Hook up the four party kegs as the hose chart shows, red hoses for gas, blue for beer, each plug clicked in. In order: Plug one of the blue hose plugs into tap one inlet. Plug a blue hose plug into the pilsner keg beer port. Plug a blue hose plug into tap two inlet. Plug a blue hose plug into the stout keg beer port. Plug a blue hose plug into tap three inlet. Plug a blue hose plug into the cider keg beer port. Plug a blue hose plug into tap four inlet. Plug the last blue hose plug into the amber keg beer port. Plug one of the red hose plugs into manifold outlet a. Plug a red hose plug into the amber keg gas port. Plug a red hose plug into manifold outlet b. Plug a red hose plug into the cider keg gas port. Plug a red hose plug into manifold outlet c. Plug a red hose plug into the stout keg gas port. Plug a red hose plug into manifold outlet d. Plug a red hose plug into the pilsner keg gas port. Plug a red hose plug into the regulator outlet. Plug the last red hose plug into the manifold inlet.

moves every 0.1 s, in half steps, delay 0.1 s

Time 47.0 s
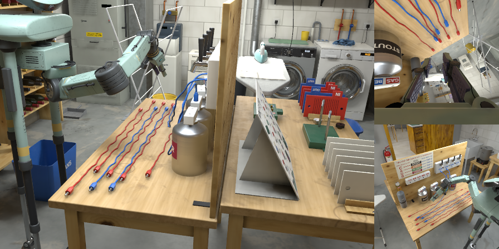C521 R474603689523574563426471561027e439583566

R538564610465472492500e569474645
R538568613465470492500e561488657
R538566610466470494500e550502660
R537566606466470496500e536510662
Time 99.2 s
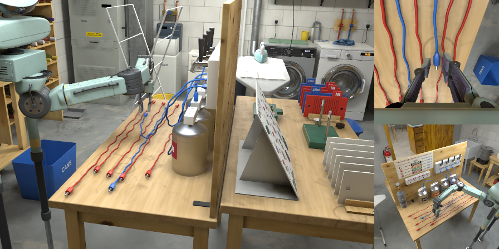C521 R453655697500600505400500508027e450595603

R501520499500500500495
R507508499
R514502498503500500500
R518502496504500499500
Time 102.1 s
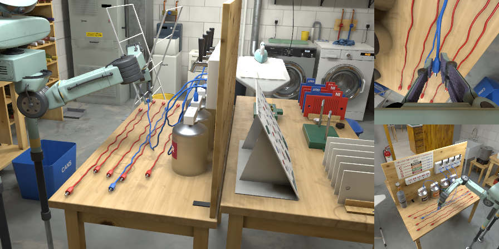C521 R458634676527596500406526479017e449577586

R506432387479476484500
R506434390479478484500
R504434388478478485500
R504434388478478485500
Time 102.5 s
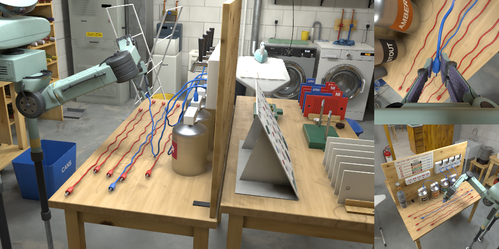C521 R459621654539592494415534460017e447571568

R507436386476478484500e460462408
R513442389475480482500
R518446389472482482500
R528452385471484478500
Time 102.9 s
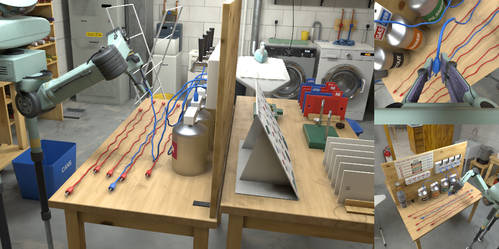C521 R461608631551585488426535442017e440565549

R537458382467486474500e446484414
R544464384465486472500e441488415
R545464385465488472500e436492415
R547466384465490472500e431500416
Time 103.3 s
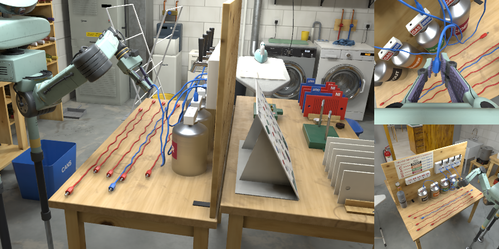C521 R466600610564573478438533429017e429562531

R547464381464490471500e423504416
R545466382462490472500e418508420
R544466384462492472500e420516424
R547468387461494474500e434540428
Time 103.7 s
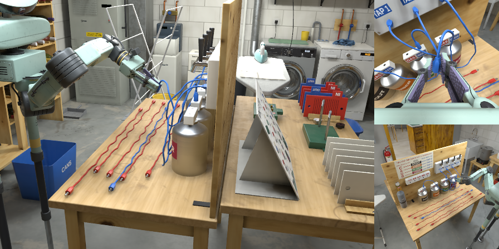C521 R477592584580550468452524416017e414563514

R549470389461496474500e436542436
R560478401464498476500e453546448
R568490421469498479500e477546464
R581510443475498485500e502538484
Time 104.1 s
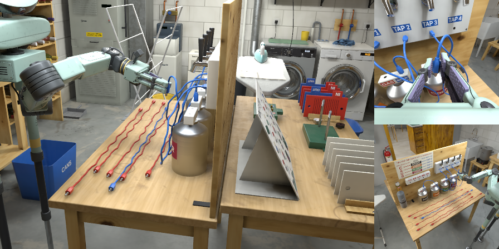C521 R488586562588525461458508410017e401571501

R580526462480498488500e521542493
R567534480487498493500e535552499
R550536491493498496500e533548499
R530528496
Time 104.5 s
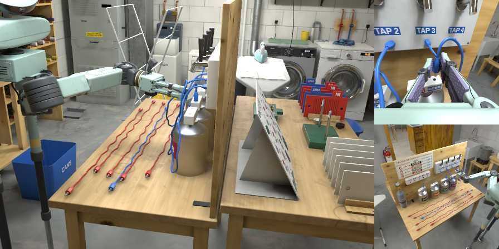C521 R503589553590512459459498409017e404580499

R514518500
hold
hold
hold
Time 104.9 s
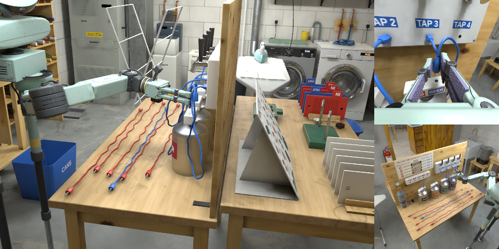C521 R507593552591510459459497409017e407583499

hold
hold
hold
hold
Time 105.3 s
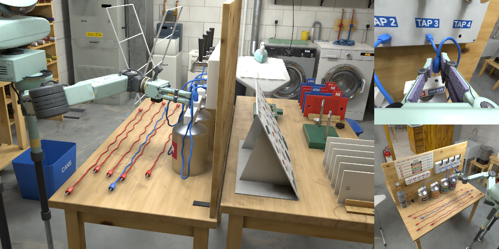C521 R507593552591511459459497409017e407583499

hold
hold
hold
hold
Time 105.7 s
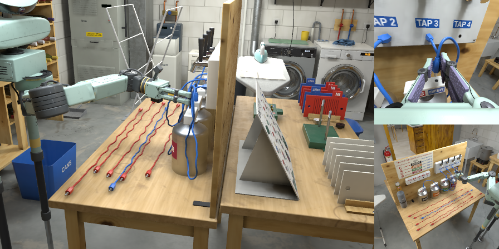C521 R507593552591511459459498409017e407583499

hold
R500510497496500501500
R500520497494500503500
R500522497494500503500
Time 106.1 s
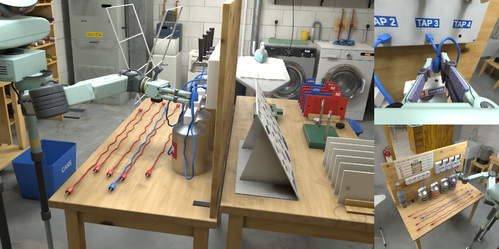C521 R507594552591511459459497409017e407583499

R500516500
R500514500
R500512500
R500510500
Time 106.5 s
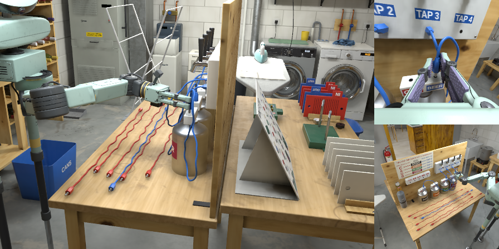C521 R506597552590511459459494409017e407584499

R500508500
hold
hold
hold
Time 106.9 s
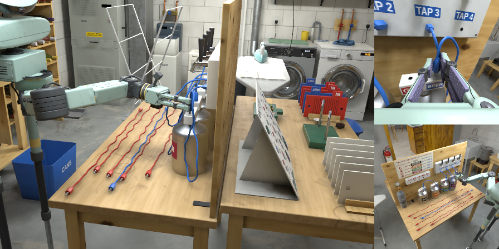C521 R507599552590510459459494409017e407585498

R500502500
R500504500
R500508500
R500512500
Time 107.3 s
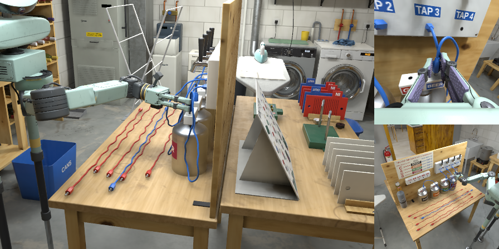C521 R507599552590510459459494409017e407585498

R500516500501500504500
R501520499
R501518499
R501520499500502506500
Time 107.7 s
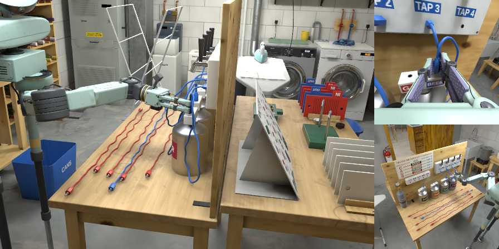C521 R506601552590511459459494409017e408586498

R501524499
R501528499501500510500
hold
hold
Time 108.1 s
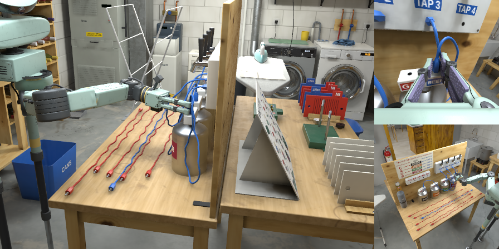C521 R506602552590511458459493409017e408586499

hold
R501510499501500501500
R501502499501500499510
R501500499
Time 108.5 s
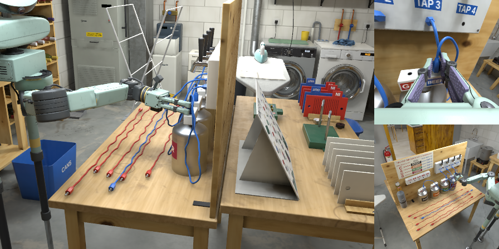C521 R506602552590511459459494409018e408586499

hold
R500496500500500500500
hold
R500500500
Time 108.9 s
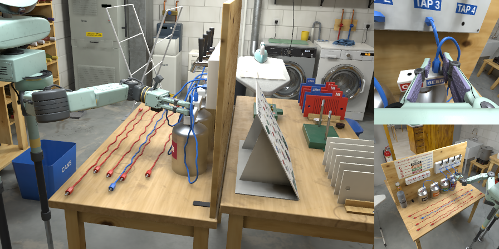C521 R507602552590511459459494409027e408587498

hold
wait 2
R489498505
R473494512503502500500
R451490521510504504500
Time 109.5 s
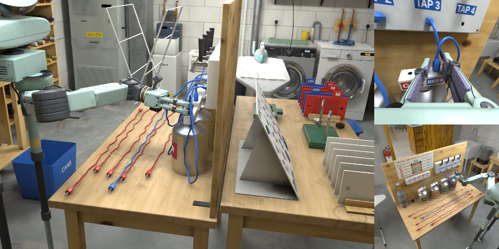C521 R505602553590511459459494409027e408586498

R438488528521504510500
R431486527535492528500
R430484520548480545500
R427482519560480554500
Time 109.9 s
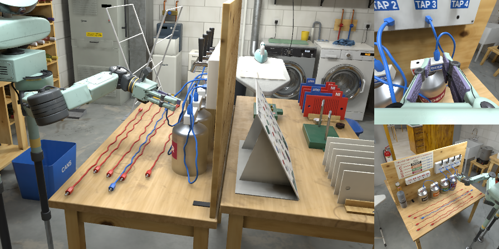C521 R493600558588530464461505408027e406587497

R426484524565490557500
R429490524567504553500e496504498
R437496515565518545500e482484495
R446502502567532538500e479496492
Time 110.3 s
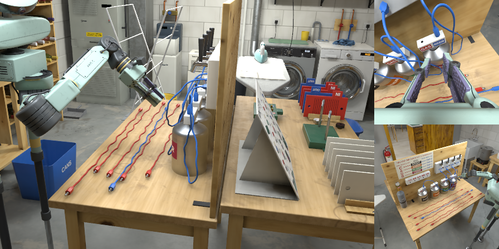C521 R478597562571570490458531415027e401593493

R461512488566542531500e480522488
R474524475562550524500e475542482
R480530467560558520500e469548482
R482530464558564517500e465546484
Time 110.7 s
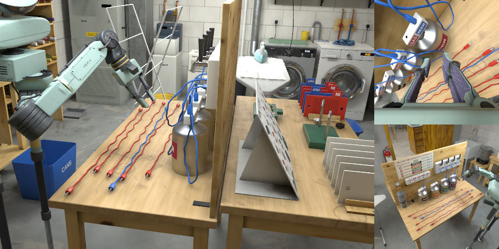C521 R471599559556583505432549446027e396595491

R481528463556570518500e459538483
R481530463550570521500e464530488
R480528464546572522500e465524489
R481530466543574522500e463516491
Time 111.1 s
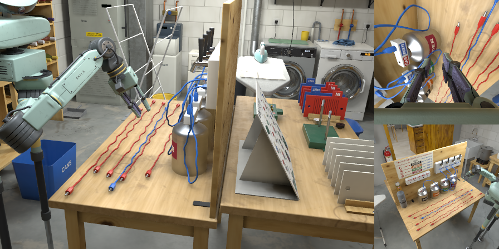C521 R466606551549586514413547511027e388604487

R480528467538576522500e465504492
R478528466535578522500e462500492
R478526466531578523500e465496492
R480526464529578525500e472488496
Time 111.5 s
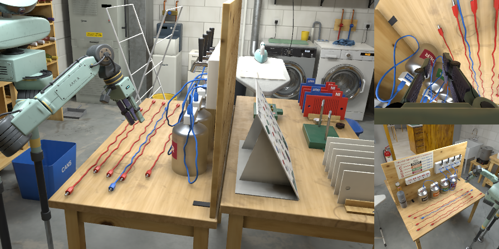C521 R462612544542590513429524566027e381606486

R478524466526578525500e473482498
R478526466522580523500e462466498
R478524466518582522500e455440502
R480522464515584522500e460436505
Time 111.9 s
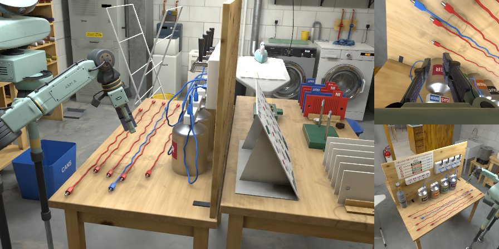C521 R458617537532594508474501597027e374602485

R480520464514580520500e473452506
R481522463511582520500e480462505
R481520463509582519500e484464507
R480520464505586517500e486462508
